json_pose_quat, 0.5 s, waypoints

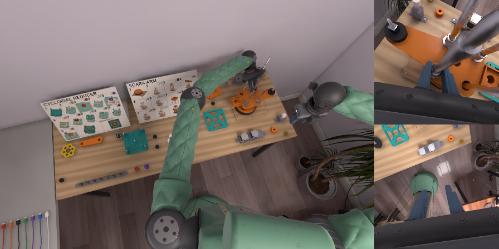R 527 -243 521, -1 0 -100, 21 -98 0, 35. L 884 -181 148, -50 -35 -79, -57 82 -1, 20. Base. Camera 170 178 1329, 35 3 -94, 8 -100 0
{"right": {"position": [0.527, -0.243, 0.521], "rotation": [0.000, -0.994, -0.105, 0.003], "gripper": 0.035}, "left": {"position": [0.884, -0.181, 0.148], "rotation": [0.308, 0.281, -0.903, 0.099], "gripper": 0.020}, "base": [0.000, 0.000, 0.000]}

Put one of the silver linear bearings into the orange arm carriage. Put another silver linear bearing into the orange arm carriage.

{"right": {"position": [0.527, -0.242, 0.521]}, "left": {"position": [0.883, -0.180, 0.148], "rotation": [0.309, 0.281, -0.903, 0.098], "gripper": 0.035}}
